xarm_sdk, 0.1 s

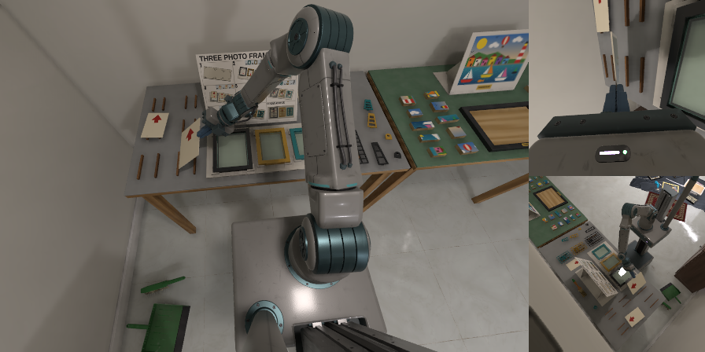R 536 328 142, 0 80 -60, 1 -60 -80, 1. Base. Head -6 62. Camera -13 144 797, 47 -5 -88, -10 -99 0
arm.set_servo_cartesian([536.0, 328.1, 142.1, -127.1, -0.3, 0.1])
arm.set_gripper_position(7)
base.move(0.0, 0.0, 0.0)
head.move(-5.9, 62.1)

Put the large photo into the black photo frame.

arm.set_servo_cartesian([540.4, 267.7, 134.6, -126.8, 0.3, 0.2])
arm.set_gripper_position(0)
